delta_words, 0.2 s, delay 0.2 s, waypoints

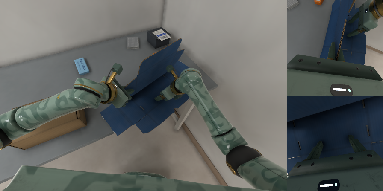R 102 527 370, -31 88 36, 75 0 66, 84. L -57 421 313, 45 69 57, 65 18 -73, 3. Base. Camera 545, 0 83 56, 100 0 0

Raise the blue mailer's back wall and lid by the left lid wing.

R left 2 down 8 away 2 tipnear 1 tipright 1 open 1 L left 30 up 20 away 40 tipnear 10 cw 1 tipright 7 close 2 B500500500
